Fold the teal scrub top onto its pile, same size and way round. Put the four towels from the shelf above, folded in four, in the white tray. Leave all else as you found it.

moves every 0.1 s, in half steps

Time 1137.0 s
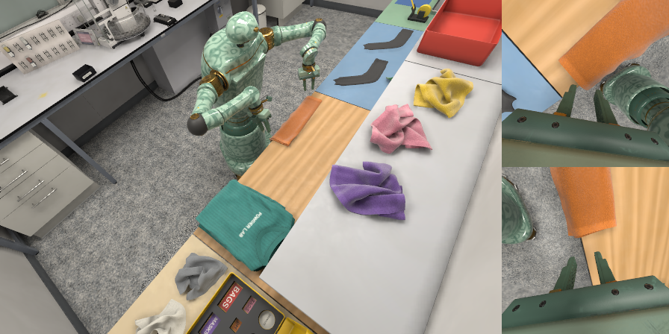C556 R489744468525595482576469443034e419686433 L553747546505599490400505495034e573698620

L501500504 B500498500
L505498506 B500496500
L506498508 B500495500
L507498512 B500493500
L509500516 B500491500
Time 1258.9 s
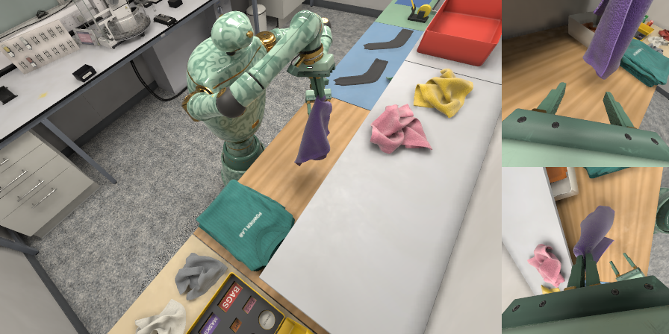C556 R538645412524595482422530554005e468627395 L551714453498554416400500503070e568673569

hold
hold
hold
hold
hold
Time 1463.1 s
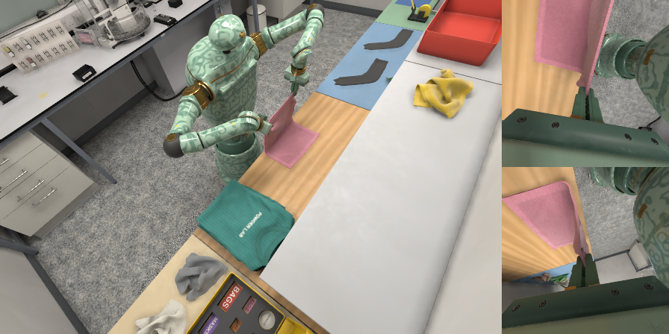C556 R492718452534574558420490560003e405674397 L525714498486599498420490560003e557655567

R492510506501500502500 L495510506501500502500
R498500501
hold
L498500501
hold
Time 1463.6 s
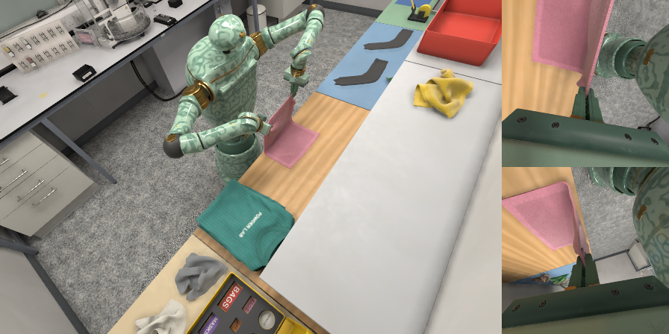C556 R491718452534574558420490560003e405675397 L525715499486599498420490560003e557656568

hold
hold
hold
hold
hold
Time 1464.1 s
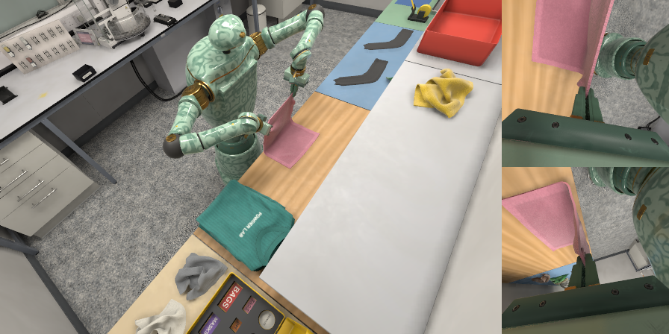C556 R491718452534574558420490560003e405675397 L525715499486599498420490560003e557656567

hold
hold
hold
hold
hold
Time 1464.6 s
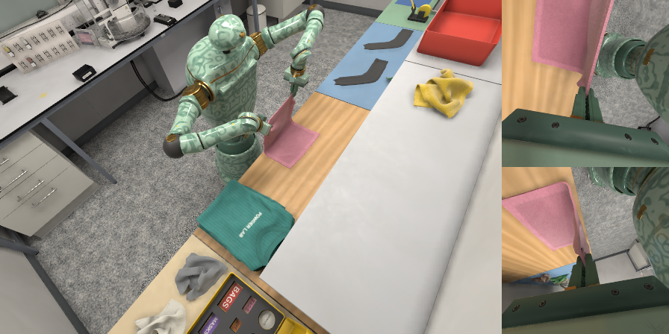C556 R491718452534574558420490560003e405675397 L525715499486599498420490560003e557656567

hold
R483514508501500502500 L494514502501500502500
R471528514502500503500 L490530503502500503500
R478534507503500508500 L495538496505500506500
R492534493507500512500 L509536486508500511500
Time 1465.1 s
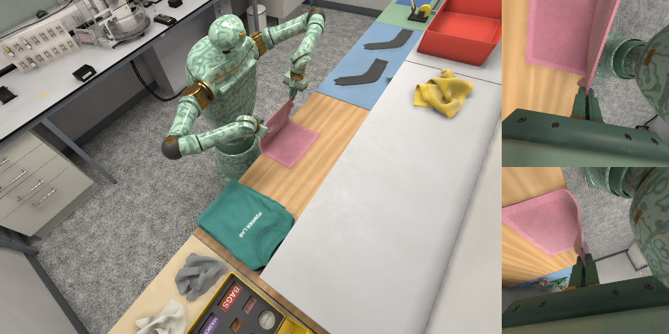C556 R488723454533574559421487560003e402677397 L524720498484599500421487559003e558659566

R508534484511500514500 L521536474511500514500
R516532475511500514500 L527538470511500514500
R523532470508500514500 L531536467510500513500
R527532470506500511500 L533534468507500510500
R532532469507500510500 L533534468506500508500
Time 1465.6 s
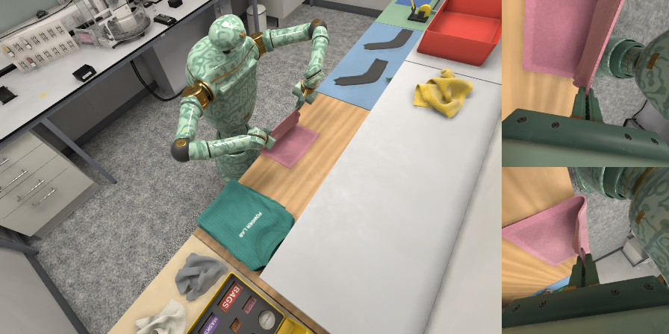C556 R492732447524572566423473558003e410681396 L531730490472596509423472558003e560667556

R531532467507500510500 L533536468506500508500
R529532468504500509500 L534536469506500508500
R528534471504500509500 L533536471506500508500
R528536474506502508500 L531538474506500508500
R526538475505502506500 L529540476506500508500
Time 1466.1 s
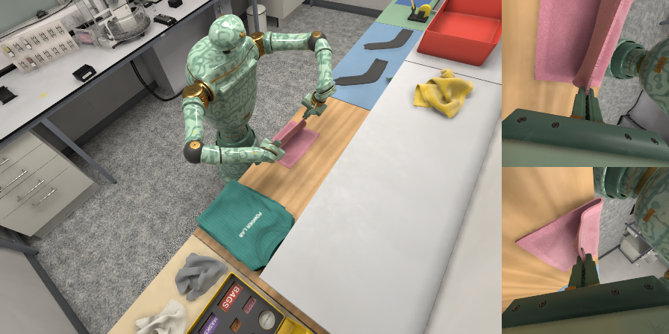C556 R501742439518569571426462555003e421685396 L540740482464592515426462556003e558676546

R526538475503500508500 L528540477505500506500
R526538478503500508500 L528540477505500506500
R523536480505500506500 L527540480505500506500
R521534482504500505500 L524538482504500505500e485546466
R520532483501500504500 L521536484504500502500e484550472
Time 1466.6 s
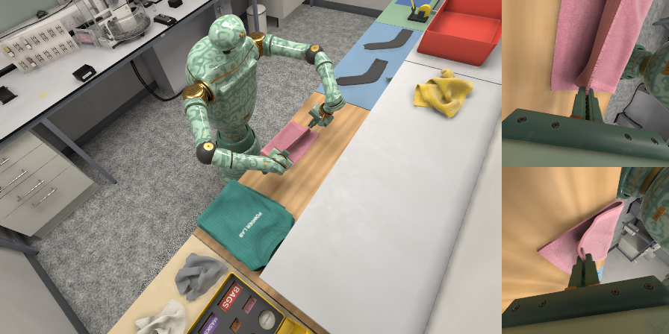C556 R507751434514567573428456554003e431691398 L546750476459589518429456554003e555686536

R518530487501500504500 L520536487504500502500e481550472
R516530488502500503500 L519536486e478546471
R514528489502500503500 L516534488501500502500e477540470
R510518493 L510522493501500502500
hold
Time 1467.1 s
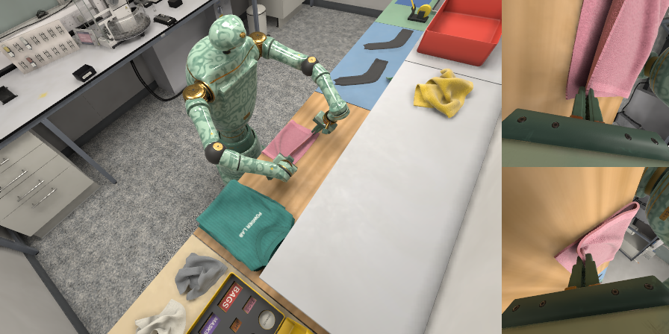C556 R512758430512566575429453553003e439695401 L551759473457588520430453553003e549697528

hold
hold
R504498502 L503500508
R511498504 L507500512
L506500511
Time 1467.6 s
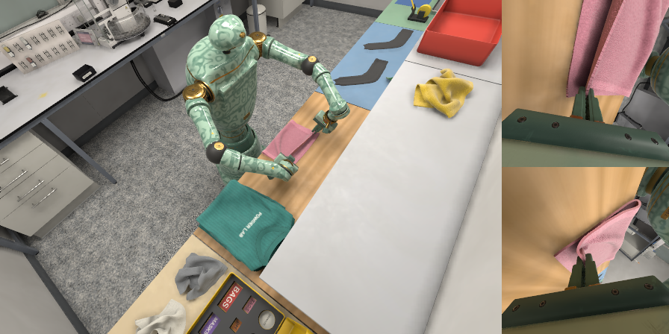C556 R513758431512566574429453553003e440696402 L552759474457588520429453553003e550697529

hold
hold
hold
R500500500498500501525 L501498502500500500527
hold
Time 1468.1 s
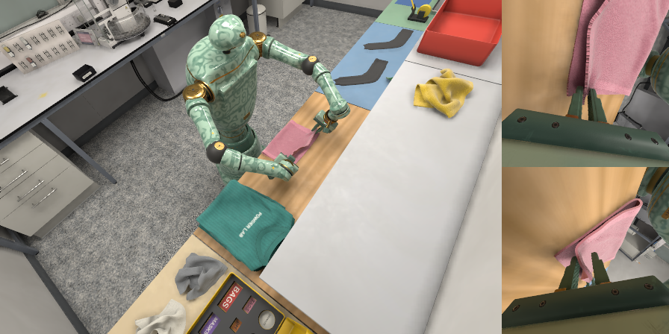C556 R513758431512566574429453553028e440696402 L552759474457588520429453553026e550697530

hold
hold
hold
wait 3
R502496479495498496500 L513496490493500490500
R503494460490496493500 L527492482487498482500
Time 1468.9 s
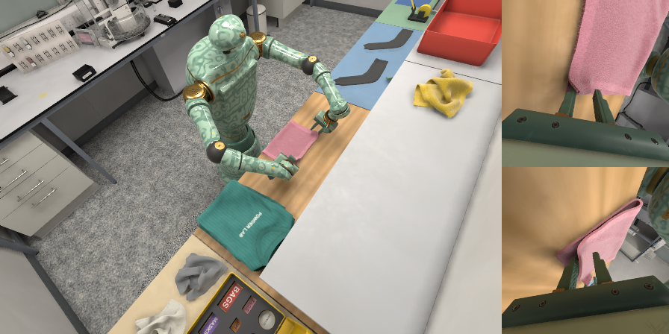C556 R513758429512567573429455554028e440695402 L553759474459589518428456554030e551697530

R503486458483492490500 L528484487487494480500
R502480466479490488500 L519480496490490480500
R504472475475486484500 L512474503492486483500e521486539
R503468480474484482500 L508472507494482485500
R502466483475482484500e494458495 L503472510495480486500
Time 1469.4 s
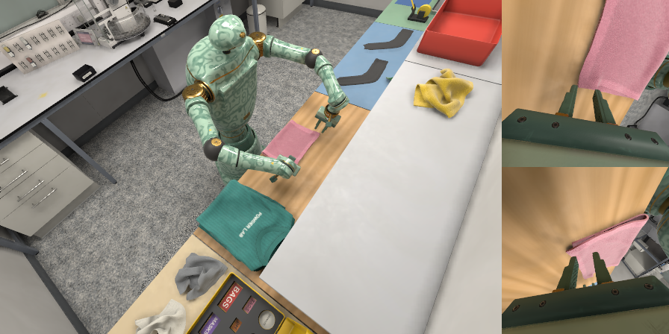C556 R514753421514578560419474552028e439688401 L558754472473596507417473549030e556693538

R503466488475480486500 L501472514496478488500
R504468495476476488500 L497474520497476490500
R506472501477474490500 L495476524497474490500
R507472502477472490500 L494476525496474491500
R508472504477472490500 L492476526497474492500
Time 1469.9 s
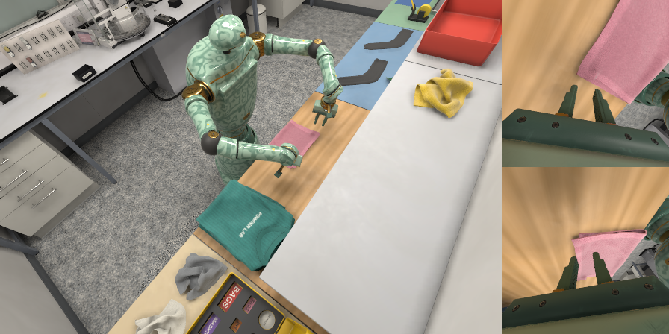C556 R516746419512588547408492539028e439679401 L558748477482598500407483532030e560687550

R507472502478474491500 L492476526497474492500
R508472501478474491500 L492478526497474492500
R508470501478474491500 L492476526496474491500
R510470503477474490500 L492476526496474491500
R508470504477474490500 L495476526496474491500
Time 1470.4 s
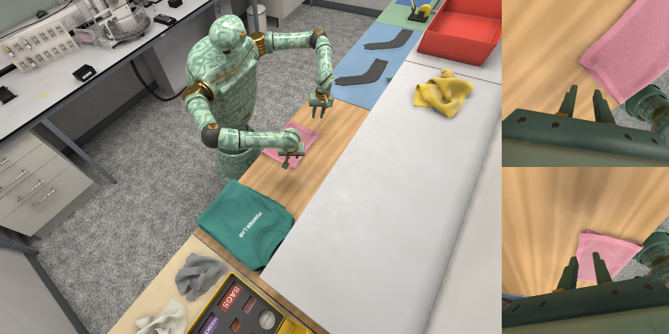C556 R518737419511595529401507513028e442671403 L556741484492599492401492507030e562681561

R507472502478476491500 L494478525497476492500
R506482501486484495500 L495486516499486496500
hold
hold
L499500498500500500500
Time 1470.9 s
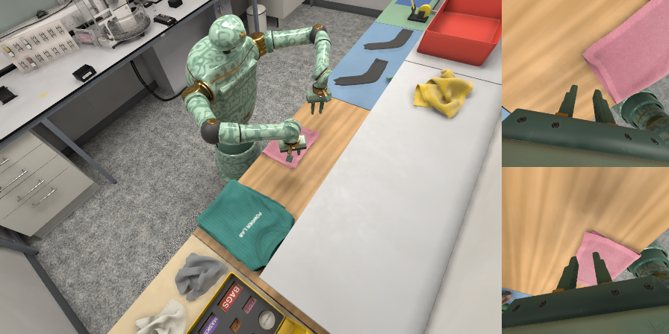C556 R520734420512597521401512500028e442667404 L555738487496599490400496495030e562678565

hold
L498498501
hold
hold
R498498501
L500498500
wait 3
B501503500
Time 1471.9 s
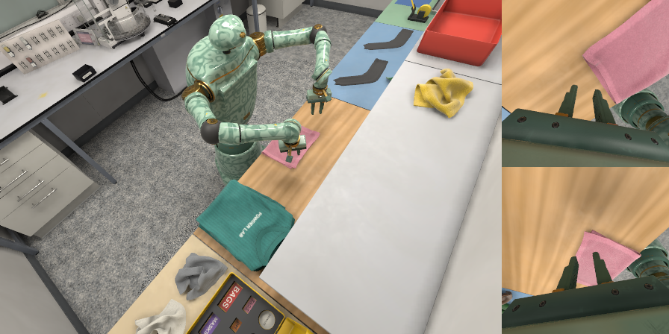C556 R520734420512597521401512500028e442667404 L555738487497599490400496495030e562678565

B505510501
B510517501
B512521502
B510519502
B505511501
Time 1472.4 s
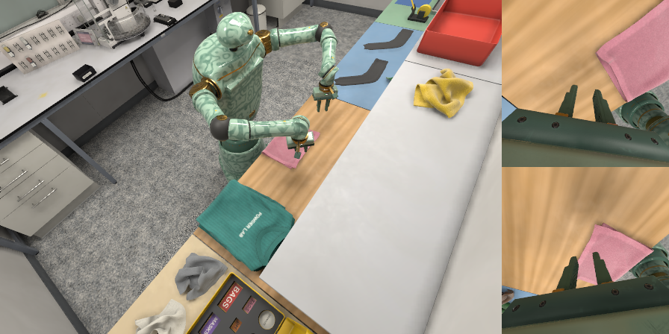C556 R528734423511597521401512499028e451667408 L563738491497599490400496495030e571678569

hold
L494496499
hold
hold
hold
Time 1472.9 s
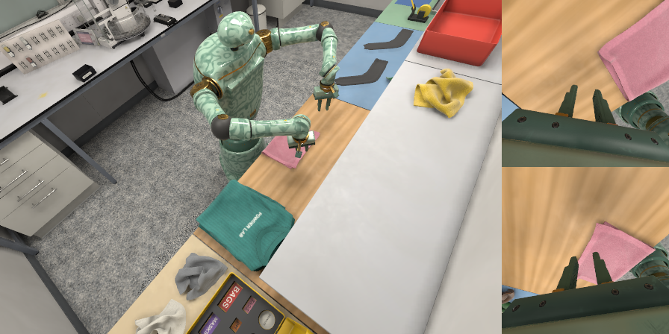C556 R529734424512597521401512500028e452667408 L564738492497599490400496495030e571678570

hold
hold
hold
R509506526496486501518 L479504506498488501516
R520514550491472502500 L459508508497474500500
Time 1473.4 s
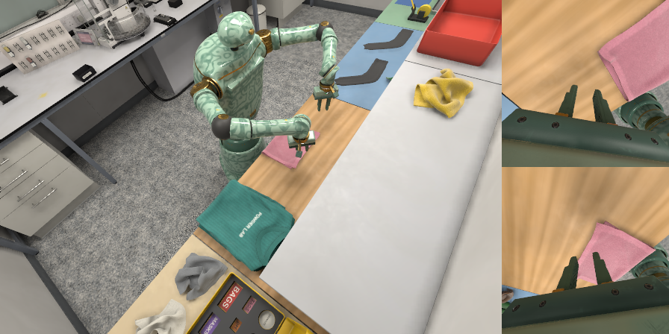C556 R530734426511597520401512496028e453667409 L563739492497599489400496492041e571678570

R527516562487466502500 L450510510497468500500
R528516561487466502500 L452510509497468500500
R527516560490466503500 L452508509496468501500
R527516560490466503500 L450508510497468502500
R527516560488466501500 L450510510498468501500
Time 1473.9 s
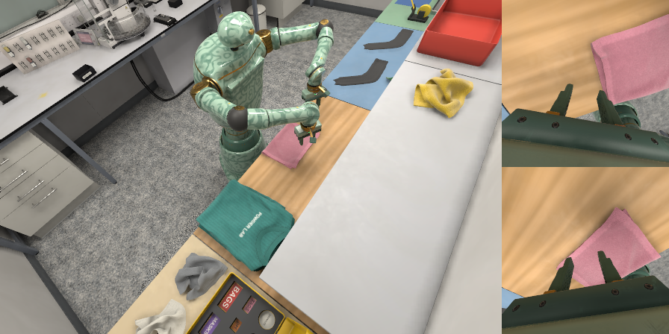C556 R537738440503599513406507467046e468667418 L551741495500599486406495466046e571676571

R525518561488466501500 L450512510498470501500
R524524559491468502500 L454518505497472502500
R524530559494470505500 L457524499497472502500
R524536559492472506500 L461530494497472502500
R523538560492474506500 L460532493497474502500
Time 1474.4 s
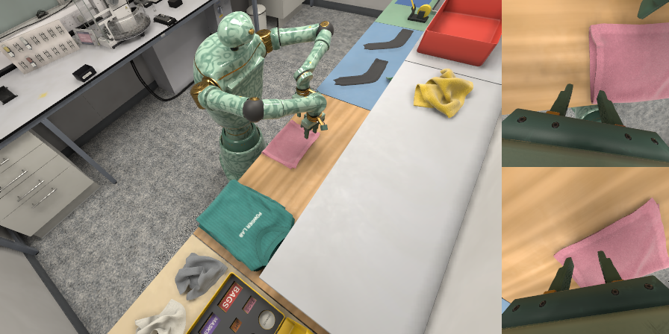C556 R544745456497600504419500441046e482670431 L539746496503599485419493442046e571676565

R520538560495474506500 L461532494497474502500
R521538559495472506500 L459532495497474502500
R521538559492472506500 L461532494497474502500
R522536556494474505500 L464528495497476502500
R513520535497484502500 L476518498498484501500
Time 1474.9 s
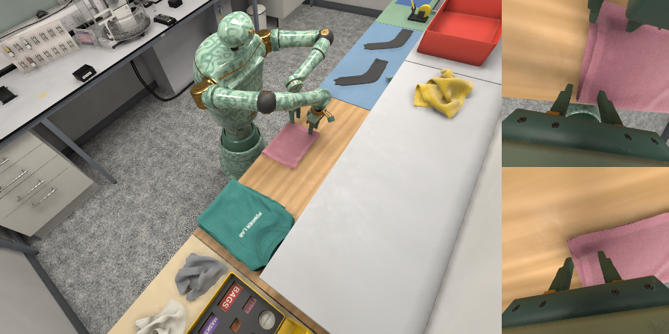C556 R550756472490599496437491423046e493678449 L529755494504599483435490424046e569680556

R504506512
hold
hold
R500514500 L497512500
R499528498 L496528498
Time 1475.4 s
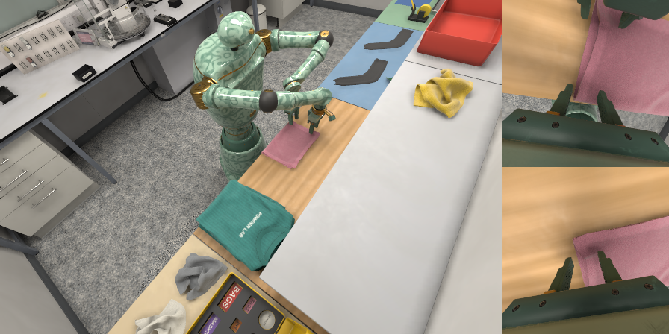C556 R551759475490599495441490420046e494679451 L527758494505598483439490421046e569681555

R499534498 L498536497
R499532498 L498532497
R500520500 L497518500
hold
hold
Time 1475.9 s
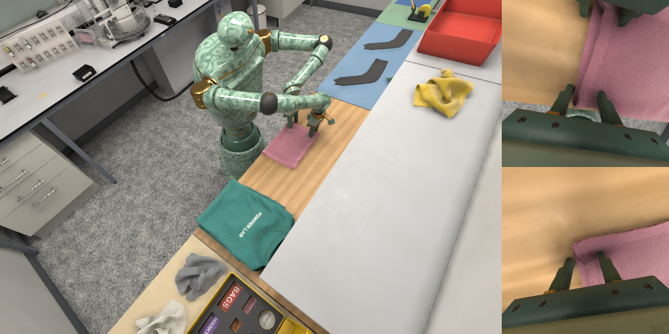C556 R551764474490599495441490420046e495683451 L527764493505598483439490421046e569686554

R499506498500500500460 L499504498501500502460
R496506495500500500460 L496504495501500502460
R496506495500500500460 L496504495500500500462
R497506500501500502492
L498508501
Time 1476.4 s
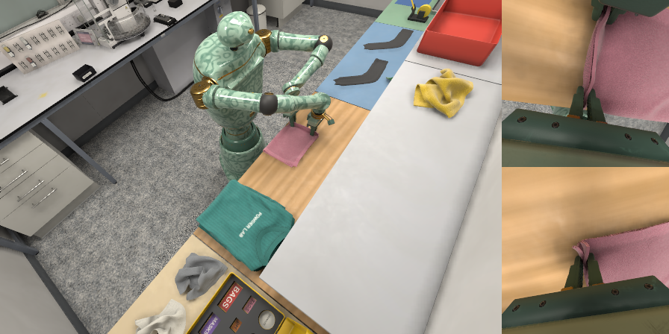C556 R551764473490599494441489420010e494683451 L526763492505598483439490421008e569686553

R497506500500500500495
R497506500500500500495
hold
hold
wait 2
R495486496503500498500 L495486496503500500500
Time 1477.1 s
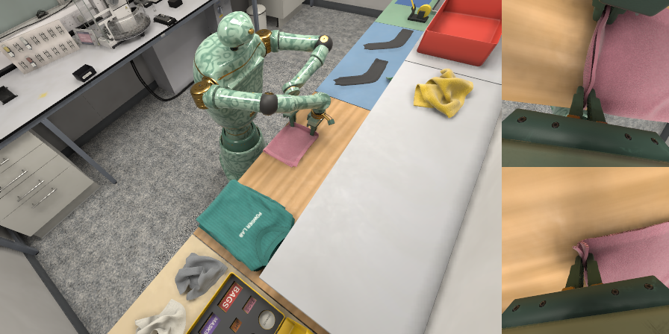C556 R551764473490599494441489420008e494683451 L526763492505598483439489421008e569686553

R492464493505500496500 L492464493504500499500
R492450489506500498500 L492452489505500496500
R490448487506500498500 L489448488505500496500
R484452482505500496500 L484452482506498495500
R478458477506500495500 L479458476508498494500
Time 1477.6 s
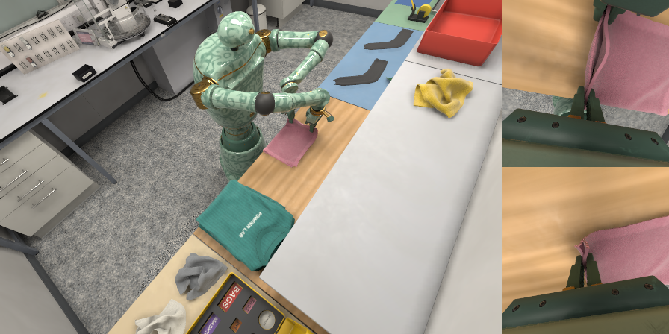C556 R549754471492600498440494420007e490674443 L524753490507599486439493421006e566675547

R474462472508500494500 L476462471508498494500
R478464474506502495500 L475464474506500495500
R485478484 L485478484
R494490495503500500500 L495492496502500499500
hold
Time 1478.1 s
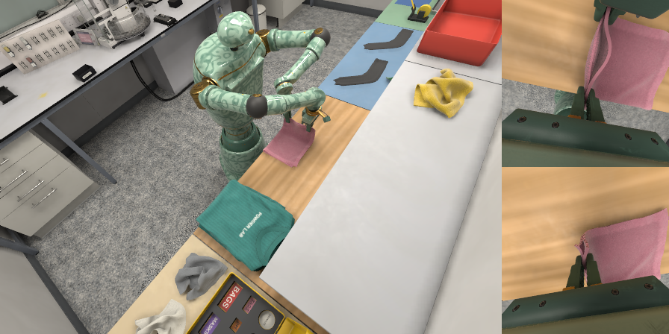C556 R544746465496600503440500420007e484669434 L519745484511599491440500420006e561668538

hold
hold
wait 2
L500502500
hold
hold
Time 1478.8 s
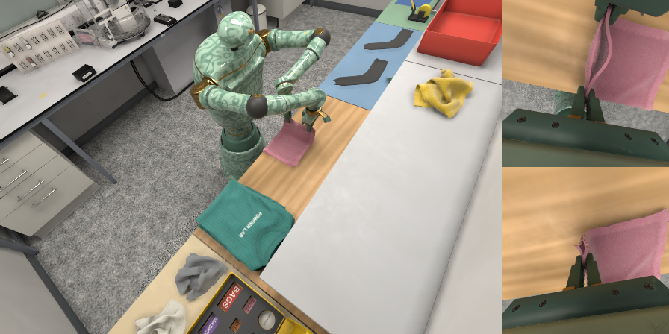C556 R544746465496600503440500420007e484669434 L519746484511599492440500420006e561669538

hold
B500496500
B499485500
B499470500
L495498496 B499460500
B499458500
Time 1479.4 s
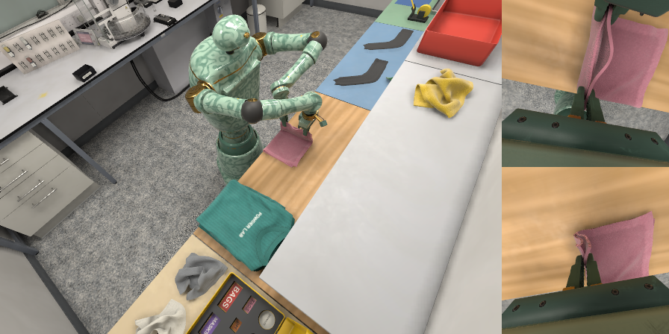C556 R539746459496600503440500420007e477669426 L514746478511599491440500420006e554669530

B499465500
R502500506 B499479500
hold
hold
hold
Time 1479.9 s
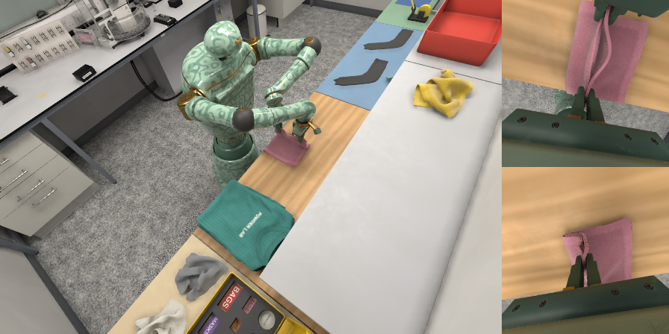C556 R531746450496600503440500420007e471669418 L507746468511599492440500420006e548668522

hold
hold
hold
hold
hold
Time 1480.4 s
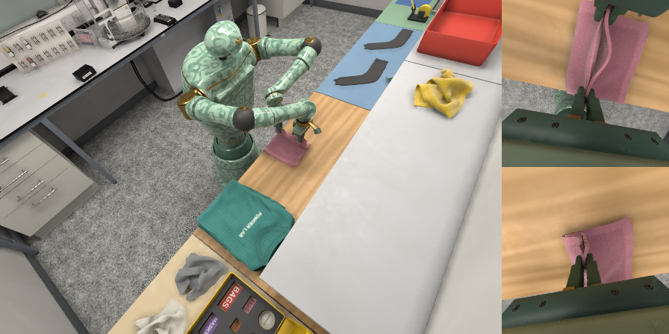C556 R531746449496600503440500420007e471669418 L507746468511599492440500420006e548668522

hold
R488504487505500496500 L488504487505500496500
R478510474508500494500 L477510472508498494500
R474514465511502492500 L471514462511498492500
R475514466511502492500 L474514465510498490500
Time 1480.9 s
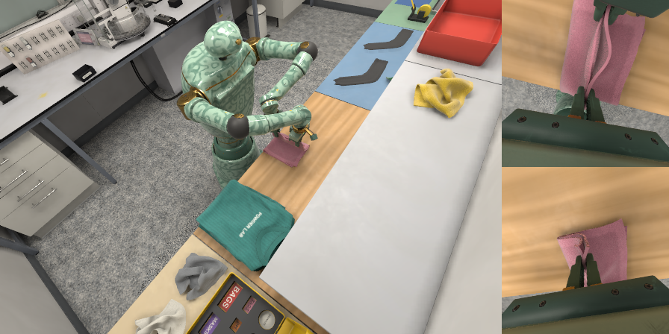C556 R527748445499600508440506421007e466671411 L503748463515599497441506420006e542668514

R474516469511500492500 L474514469510498490500
R474518469511500492500 L474516469511498492500
R476520468513500490500 L474520469511498492500
R477522470513502490500 L477522470513498490500
R478526474514502489500 L478526474513498488500
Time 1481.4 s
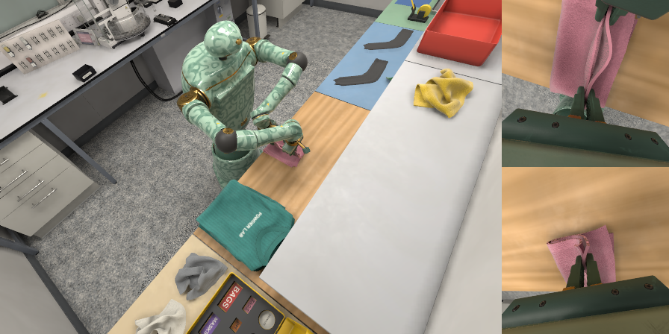C556 R521753436507598519440519422007e454676399 L497753455522597508443519420006e529670499

R480526477514500489500 L480526477513498488500
R488518487510500493500 L488518487
R496506495 L496506495503500498500
hold
hold
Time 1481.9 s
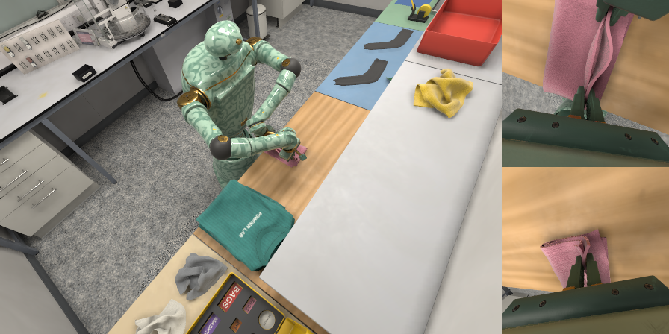C556 R519757433512596525441527424007e448681395 L494757452527595514445527421006e521673493

hold
R499500498500500500531 L497500500500500500532
R499500498498500501500 L497500500498500501500
R496502498 L498502497
R496502498498500501500 L498502497498500501500
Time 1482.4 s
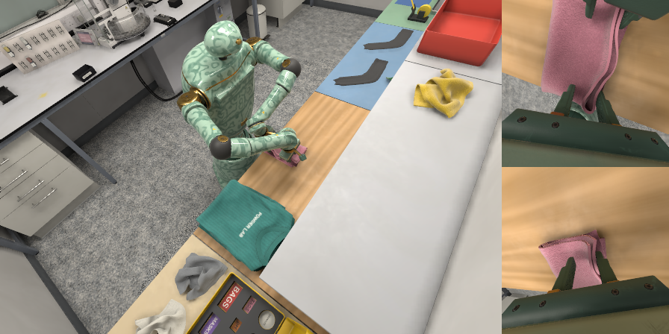C556 R518758433512596524441527424038e448681395 L494757451527595513445526421038e522673493

hold
hold
hold
R488502484489500508500 L485502484489502508500
R475506466478498517500 L473506468476504518500
R469506458471498522500 L467506459471504522500
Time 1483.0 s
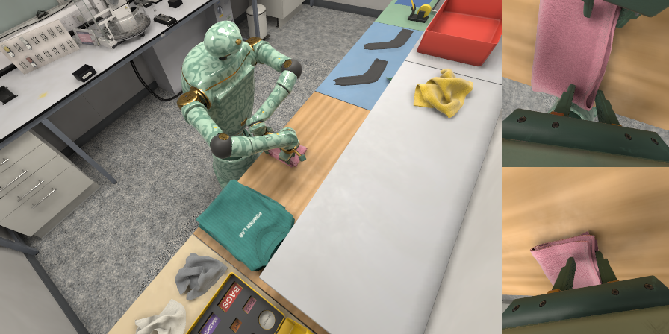C556 R516758430508598519440520422038e450678396 L492758448523597507443519420038e524676494

R468502457471498522500 L469502458473504520500e526532515
R469488458475500516500 L474490465477504520500
R474472462481502512500 L482476473482504516500
R481450467486506505500 L496458485491502512500
R483436468494512499500 L508450501499500508500
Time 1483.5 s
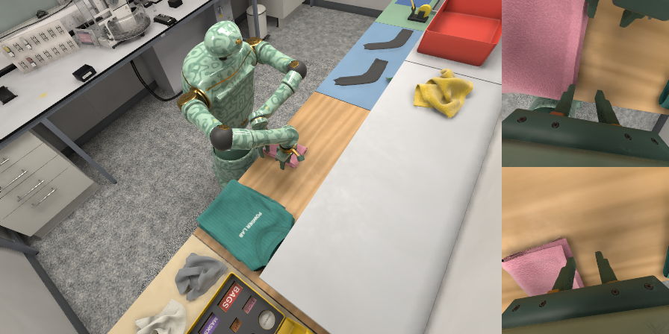C556 R509754418493600497438494422038e450669398 L486754439505599487439493421038e529679498

R476426468498518491500 L527456522505500506500
R466426468499524486500 L541470539509500506500
R459426465498526484500 L547476547511500504500
R461432467499526486500 L543478545511500502500
R476456481498516491500 L527486530
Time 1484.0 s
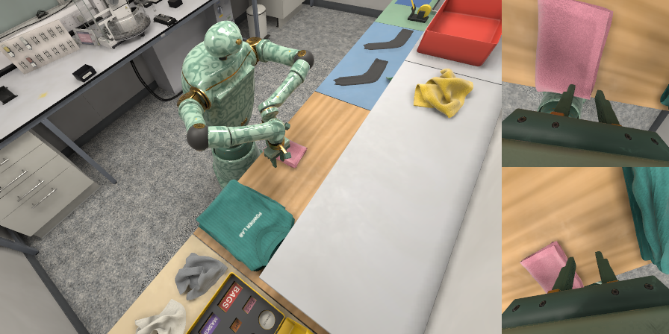C556 R501736410503600496424500434038e431659392 L494745447501600493440495420038e538673507

R491484494
R500498500
hold
hold
hold
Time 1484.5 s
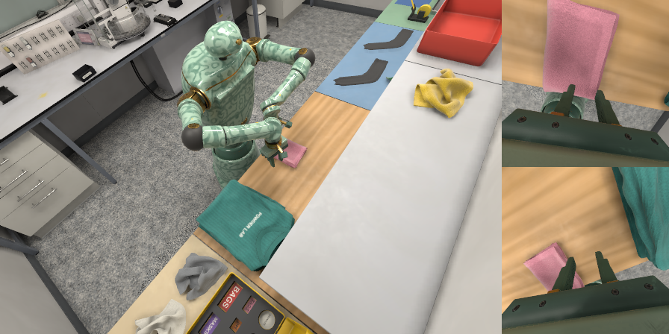C556 R499733409506600496422502438038e429658391 L497744450501600495440496420038e539673508

L514520509504498502532
L529540518507498502500
L537548523507500500500
L531546522506502501500
L518540514503500500500
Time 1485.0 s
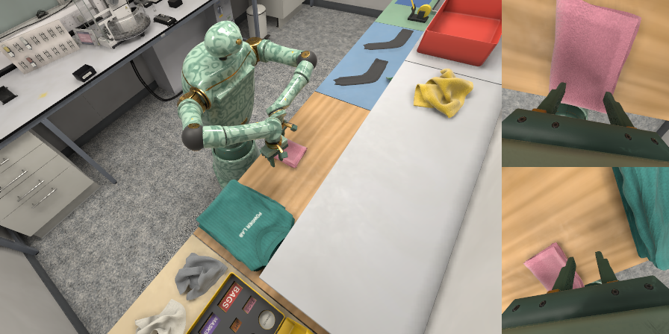C556 R499733409506600496422502438038e429658391 L503753453500600499440500420070e542679511

L506536505
L500534500
L500532500
L500520500
hold
